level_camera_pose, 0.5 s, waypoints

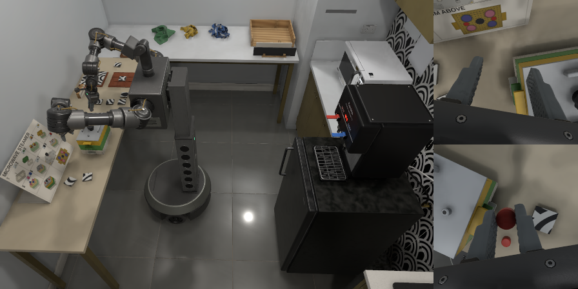R -830 1337 1475, -28 94 -19, -56 0 83, 23. L -887 1319 1208, -26 96 12, 41 0 91, 53. Base. Camera 1522, 0 76 65, 100 0 0
R292834619472594481444500583023 L278830552474596512541500591053 B500500500

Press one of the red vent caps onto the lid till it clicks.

R300835598474594477433500574000 L274830546466594503508500600053
